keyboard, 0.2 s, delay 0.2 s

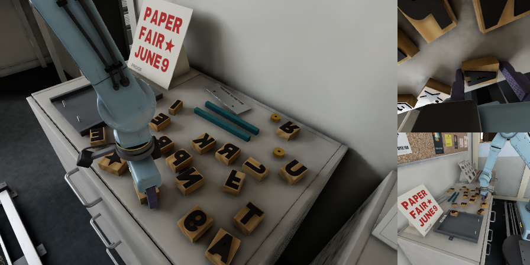R -110 418 315, 0 100 0, 46 0 -89, 61. Base. Camera 434, 2 67 74, 100 -2 0

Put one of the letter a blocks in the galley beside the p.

> x18
